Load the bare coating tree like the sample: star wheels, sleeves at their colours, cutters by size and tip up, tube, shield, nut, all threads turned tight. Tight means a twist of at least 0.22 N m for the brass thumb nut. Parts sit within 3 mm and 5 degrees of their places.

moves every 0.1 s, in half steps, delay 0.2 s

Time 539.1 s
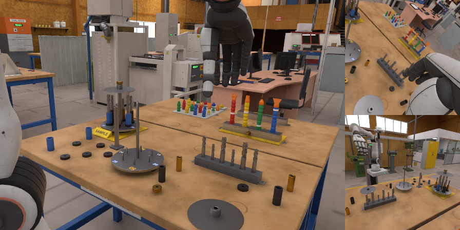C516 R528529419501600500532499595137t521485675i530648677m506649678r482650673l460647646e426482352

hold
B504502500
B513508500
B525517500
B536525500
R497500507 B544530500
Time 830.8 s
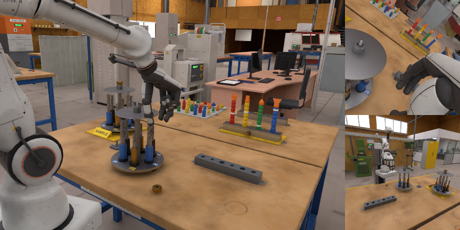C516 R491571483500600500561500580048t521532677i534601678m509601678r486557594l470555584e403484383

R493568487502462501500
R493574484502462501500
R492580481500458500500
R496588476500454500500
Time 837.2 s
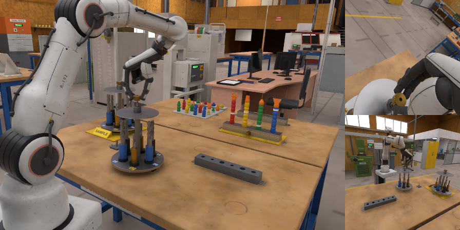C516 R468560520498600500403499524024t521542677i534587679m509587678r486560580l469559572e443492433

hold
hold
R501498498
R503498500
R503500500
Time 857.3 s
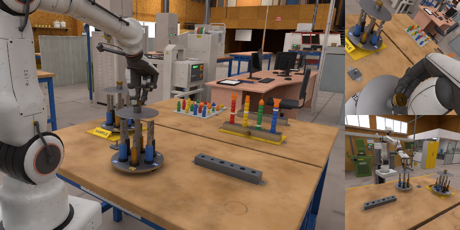C516 R468565520499600499530501595024t521542676i533587678m508588678r486559580l469559573e418481396

R498498499500550497500
R497498498498556499500
R498498499497564498500
R498498499497574498500
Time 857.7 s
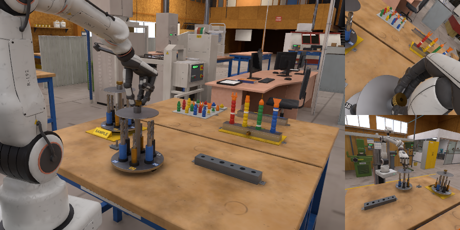C516 R468565520499600500566501575024t521543676i533587678m508588678r486560580l469559572e418481395

R498498499497588498500
R498498499497598498500
R498498499497600498500
R498498499498598499500
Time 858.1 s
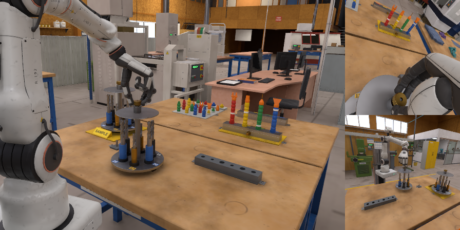C516 R468565520499600500593501536024t521543676i533587678m508588678r486560580l469559572e420482405

R498498499497598500500
R498498499496596502500
R498498499497594500500
R498498499497586500500
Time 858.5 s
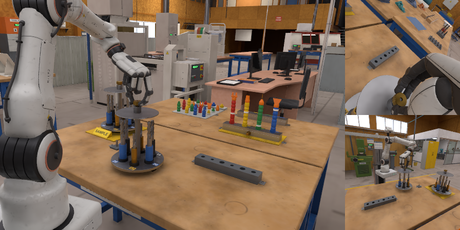C516 R468565520500600501593500463024t521543676i533587678m508588678r486560580l469559572e423486428

R498498499497574500500
R498498499499542502500
hold
hold
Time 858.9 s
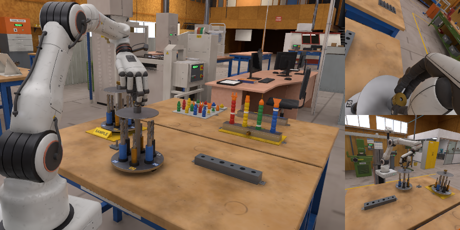C516 R468565520501600500543499410024t521543676i533588678m508588678r486560580l469559572e428496446

R498498499499496502500t501516495i499490497m500491496r500501499
R497498498499492502500t500505499i500497499m500497499r500500499
R497498498500490503500t500499500i500501500m500501500r500499500
R498498499502486501500t499499500i499501500m500501500r500500501
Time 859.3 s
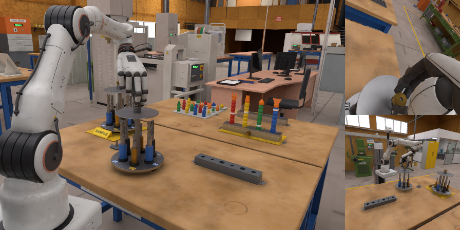C516 R468565520500600499539499408024t522543676i534588678m508588678r486561580l469559572e429497448

R500498497500458500500t499498500i499501500m500502500
R500496497500430500500t499498500i500502500m500502500
R500496497500416500500t499494500i500506500m500508500r500499502l500499502
R500496497502406501500t500494500i500507499m500507499r499500505l500498505
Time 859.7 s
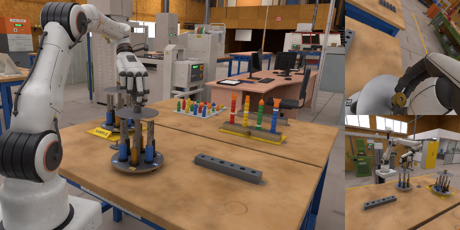C516 R468565520499600499554500416029t522541677i533590678m508590679r486560580l469559572e427494444

R498496499502402501500t500497500i500505500m500504500r500499506
R500496497503402500500i500501500m501500500r500499503l501498507
R500498497503404500500t500501500r500496506l501500505
R499496494504402501500t500501500r500498506l500501504
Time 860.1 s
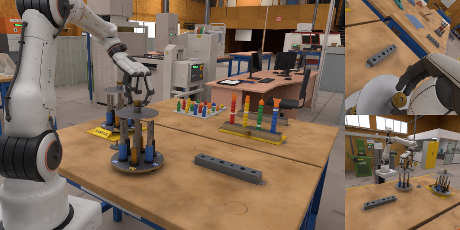C516 R468565520499600498595501469041t521535677i534597678m508597678r486560585l469557576e422485425

R499496494504406501500r500499506l500500502
R501496496504412501500l500499502
R501496498504428501500
R501496498504436501500l501499501
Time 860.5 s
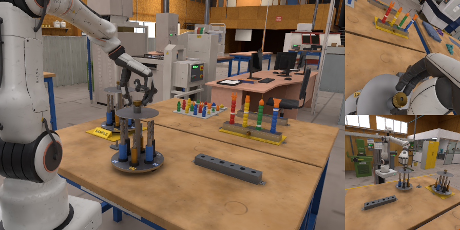C516 R468565520499600498594502533040t521536677i534597678m509597678r486557591l469557582e420482403

R502498497503444500500l501499501
R502498497503450500500
R502498497502452501500
R504496498503454502500
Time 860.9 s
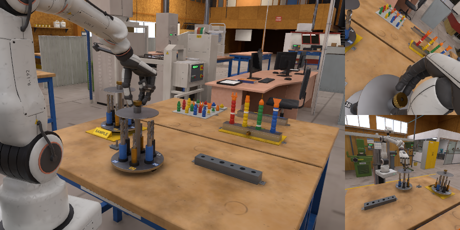C516 R468565520500600498560502580040t521536677i534597678m509597678r486557593l469556584e418481396

R503498500503454502500
R501498498502452501500
R501500498500450503500
R501498498500448503500
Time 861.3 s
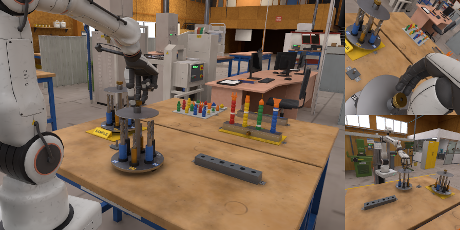C516 R468565520500600499528501596040t521536677i534597678m509597678r486557593l470555584e418481396

R503498500502446501500
R503498500500440503500
R501500498500434503500
R501500498500426503500
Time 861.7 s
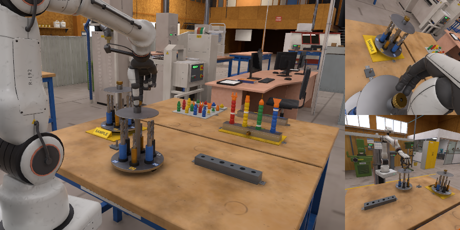C516 R468564520501600499489501599040t521536677i534597678m509597678r486557593l470555584e422482403

R501500498499420504500
R501500498499416504500
R501500498499410504500
R501500498498410503500
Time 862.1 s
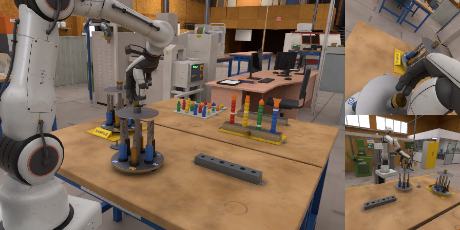C516 R468565520501600500439501579040t521536677i534597678m509597678r486557593l470555584e431484415

R500502500498414503500
R500500500498422503500
R500500500496452502500
hold
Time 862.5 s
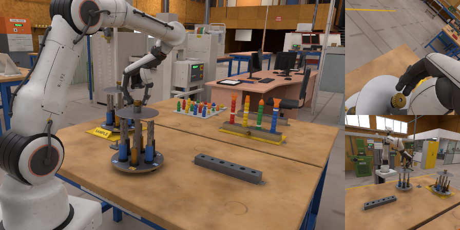C516 R468565520500600501403500524040t521536677i534597678m509597678r486557593l470555584e442491432

hold
hold
R500498497499504502500t500503500i500497500m500496500
R500498497500506500500t500505500i500495500m500494500
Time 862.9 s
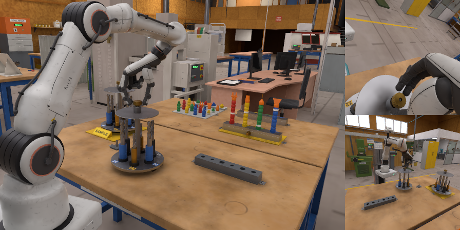C516 R468565520500600500400500503040t521536677i534597678m509597678r486557593l470555584e445495438

R500498497500508500500t500505500i500495500m500494500
R500498497500508500500t500504500i500495500m500494500
R500500497500506500500t500499500i500495500m500494500
R498498499500512500500t500499500i500495500m500498500
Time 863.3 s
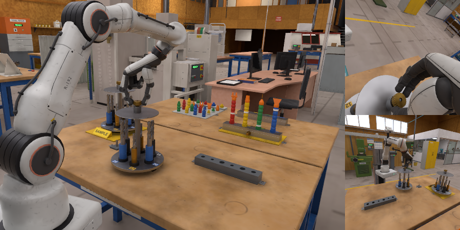C516 R468565520499600500400499507031t521539677i534592678m509591678r486557593l470555584e445495438

R500498497498540499500i500495500
R501498496500568497500t501507498i500498499m499496498
R501498496502584497500t502516496i499495498m499491497r500501497l501501498
R500498497504590498500t503524493i498491496m499487494r500500496l501501496
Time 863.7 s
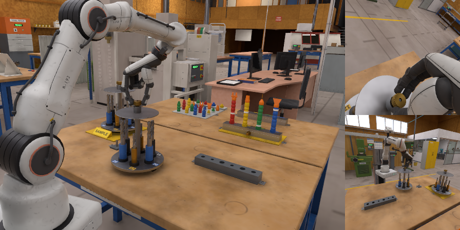C516 R468565521499600499401499516028t521539677i534588678m509588679r486557593l470555584e444493434

R500496497504590498500t503526492i498489496m500486494r500500496
R500496497502586497500t502525493r500500496l501501496
R498496496502580497500r500500496l501501497
R498496496502572497500m499487495r500501496l500501497
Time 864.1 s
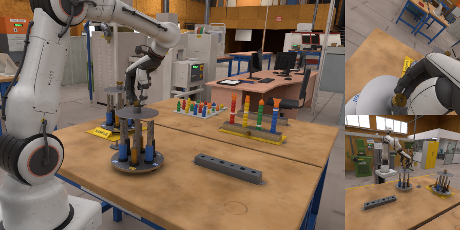C516 R468565521499600498430501571025t521541676i534587677m509587678r486557590l470556581e433485418

R498496496502566497500r500501496l500501497
R498496496502560497500
R498496496501556496500r499501496l500501497
R498498496500552497500
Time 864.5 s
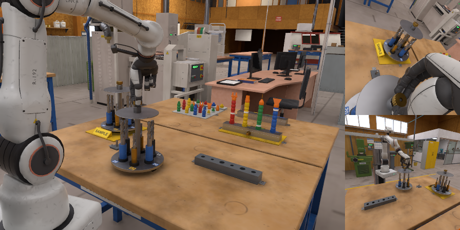C516 R469565521498600498480501598024t521541676i534586677m509587678r486558585l470558577e423482404

R497498498500548497500r499501497l500501497
R497498498500548497500
R497498498500546497500r500502499
R497498498500546497500
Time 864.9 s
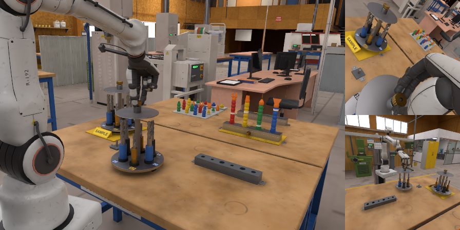C516 R468565520498600499526501596024t521542676i534587677m509587678r486558581l469559573e418481397

R497498498498548499500
R497498498498550499500r500502499
R497498498497558498500
R497498498497564498500
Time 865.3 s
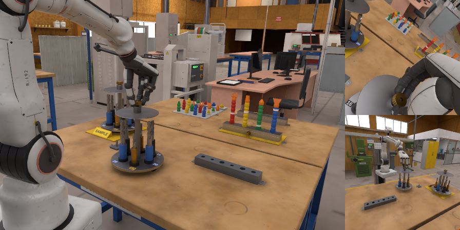C516 R468565520499600500558501581024t521542676i534587677m509588679r486560580l469559572e418481395

R498498499497574498500
R498498499497588498500
R498498499497598498500
R498498499498600499500
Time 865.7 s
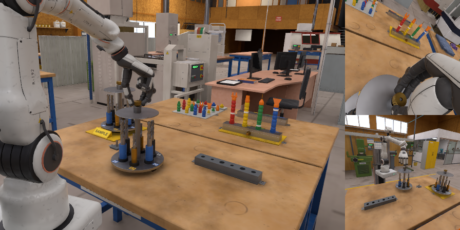C516 R468565520499600500589501545024t522542676i534587678m509588679r486561579l469559572e420481401

R498498499498602499500
R498498499496600499500
R500498500494598501500
R498498499497590500500
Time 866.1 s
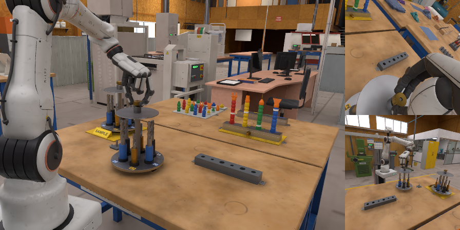C516 R468565520500600501596501472024t522542676i534587678m509588679r486561579l469559572e422485422

R498498499499586502500
R498498499499576502500
R500498500499544502500
R498498499499514502500
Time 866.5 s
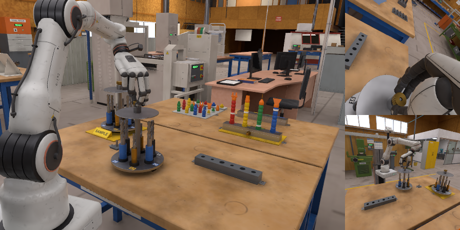C516 R468565520500600500555500417024t522542676i534588678m509588679r486561579l469559572e427494443

Rt501522493i498488496m499485493
hold
Rt500516496i498491498m500489496
R498496499500496500500t500505499i499498499m500497499
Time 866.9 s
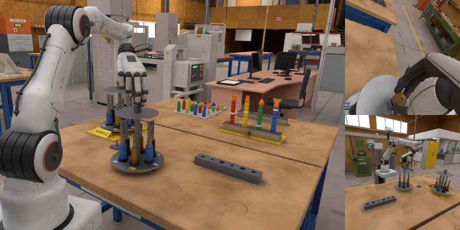C516 R468566520500600499538499407024t522542676i534587678m509587679r486561579l469559572e429497448

R498498499500492500500t500499500i500501500m500501500
R498498499502490501500t500499500i500501500m500501500
R500498497502484501500t500498500i500501500m500502500
R500498497500456500500t500498500i500502500m500502500
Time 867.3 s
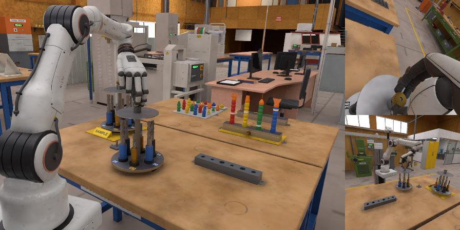C516 R468566520500600499542499409027t522541676i534590678m509589679r486561579l469559572e429497448

R501496498500428500500t500494500i500506500m500508500r500499502l500499502
R500496497500412500500t499495500m500508499r500496505l500498505
R500496497503408500500t499498500m500505499r500497509
R500496497503404500500m500500499r500500506l501498507
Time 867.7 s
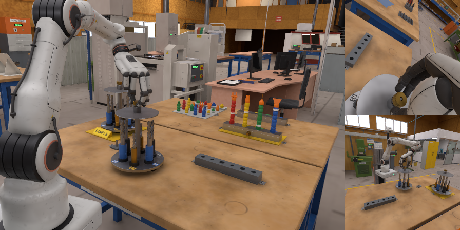C516 R468566520499600499573500432037t522537676i534594678m509595679r486561581l469559573e426492440

R500496497503402500500r500499504l501499505
R500496497502404501500r500500503l500501504
R498496496502402501500l500500502
R499496494504406501500r500500503l500500502
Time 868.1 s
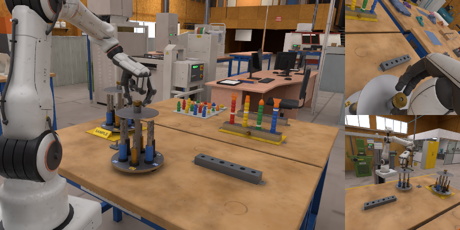C516 R468566521499600498600501498040t521536676i534596678m509597678r486558589l469556581e422484419

R501496496504414501500r500500503
R502496497504426501500l501499502
R502498497504438501500r500499502
R502498497504446501500
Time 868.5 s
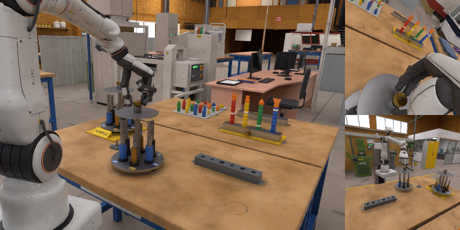C516 R468565520499600498579502561039t521536676i534596678m509597678r486558592l469556583e419481400

R502496497504450501500
R502496497502452501500
R502498497502452501500
R503500500502452501500
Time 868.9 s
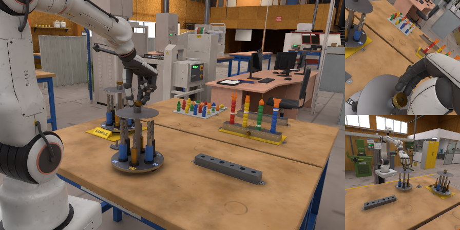C516 R468565520500600499548501588039t521536676i534596678m509597678r486557594l470555584e418481395

R503498500502454501500
R501498498502452504500
R501498498502448504500
R503498500500444503500
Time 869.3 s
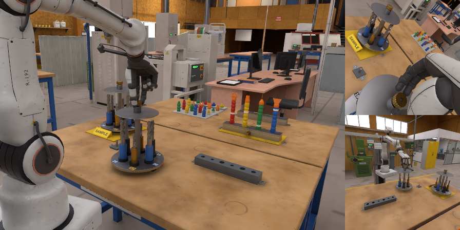C516 R468565520501600499514501599039t521536676i534596678m509597678r486557594l470555584e419481398

R501500498500436503500
R501500498500432503500
R501500498500426503500
R501500498500420503500
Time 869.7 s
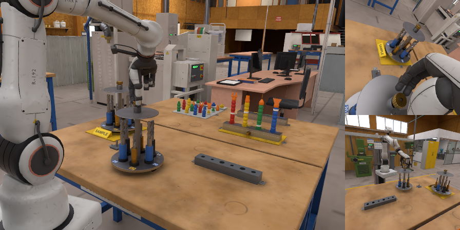C516 R468565520500600500469501595039t521536676i534596678m509597678r486557594l470555584e424482405

R501500498499414504500
R501500498498412503500
R501500498498410503500
R500500500498416503500
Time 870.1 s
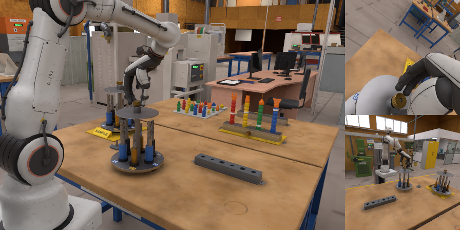C516 R468565520501600501420500560039t521536676i534596678m509597678r486557594l470555584e435485420

R500500500496426502500
R498500499496456502500
hold
hold
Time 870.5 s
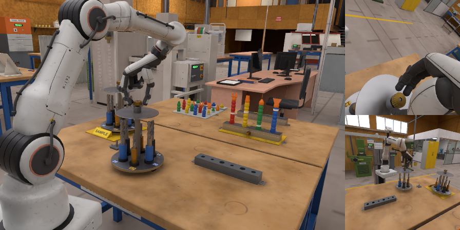C516 R468565521500600502401500510039t521536676i534596678m509597678r486557594l470555584e444493436

hold
R500498500497504500500t500503500i499496500m500497500
R501498498497506500500t500505500i499494500m500495500
R500500497500508500500m500495500
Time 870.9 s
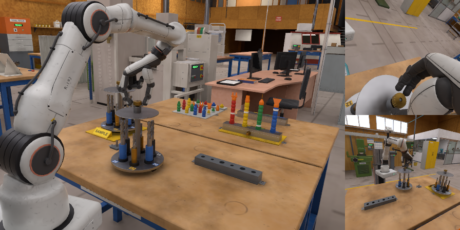C516 R468565520500600500400500503039t521536676i534596678m509597678r486557594l470555584e445495438

R500500497500508500500t500504500i500494500m500495500
R500498497500506500500t500499500i500495500m500495500
R500498497500512500500i500498500m500495500
R500498497501540498500i500500499m500495500
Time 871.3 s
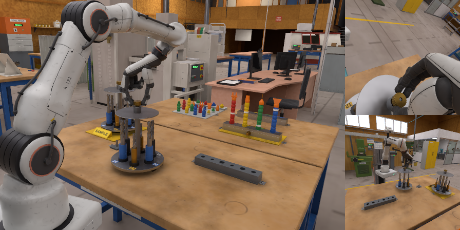C516 R468565520500600499400500509028t521540677i534589679m509590678r486557594l470555584e445495438

R500498497501568498500t501510498i499495498m500497498r500500498l500500499
R501496496501582498500t502519495i499489497m500493496r500500496l501500496
R501498496501590498500t503527492i498486496m500490494r500500496
R500496497504590498500t503525493m499489495r500500496l501501496
